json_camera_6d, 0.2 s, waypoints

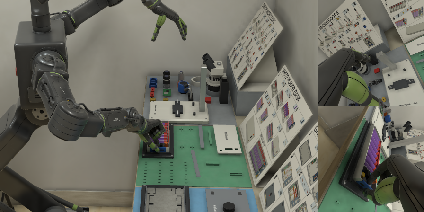R -6 142 1867, 50 77 40, 12 -51 85, 2, tips 15 33 125, 16 57 124, 6 44 71, -10 41 64, -21 39 58. L 38 -262 2027, -1 90 43, -98 7 -16, 96, tips 15 12 123, 21 -106 124, 4 -106 125, -13 -107 122, -28 -104 102. Base. Camera 1743, 1 -90 -43
{"right": {"position": [-0.006, 0.142, 1.867], "rotation": [-0.860, 0.375, 0.345, 0.118, -0.511, 0.851], "gripper": 0.002, "thumb": [0.015, 0.033, 0.125], "index": [0.016, 0.057, 0.124], "middle": [0.006, 0.044, 0.071], "ring": [-0.010, 0.041, 0.064], "little": [-0.021, 0.039, 0.058]}, "left": {"position": [0.038, -0.262, 2.027], "rotation": [0.174, 0.422, -0.890, -0.985, 0.067, -0.161], "gripper": 0.096, "thumb": [0.015, 0.012, 0.123], "index": [0.021, -0.106, 0.124], "middle": [0.004, -0.106, 0.125], "ring": [-0.013, -0.107, 0.122], "little": [-0.028, -0.104, 0.102]}, "base": [0.000, 0.000, 0.000]}

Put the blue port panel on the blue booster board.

{"right": {"position": [-0.005, 0.139, 1.866], "rotation": [-0.860, 0.375, 0.345, 0.118, -0.512, 0.851], "gripper": 0.005, "thumb": [0.015, 0.034, 0.124], "index": [0.014, 0.065, 0.125], "middle": [0.006, 0.043, 0.073], "ring": [-0.010, 0.041, 0.065], "little": [-0.021, 0.039, 0.059]}, "left": {"position": [0.039, -0.261, 2.028], "rotation": [0.174, 0.422, -0.890, -0.985, 0.068, -0.161], "gripper": 0.096, "thumb": [0.015, 0.012, 0.123], "index": [0.021, -0.106, 0.124], "middle": [0.004, -0.106, 0.125], "ring": [-0.013, -0.107, 0.122], "little": [-0.028, -0.104, 0.102]}, "base": [0.000, 0.000, 0.000]}
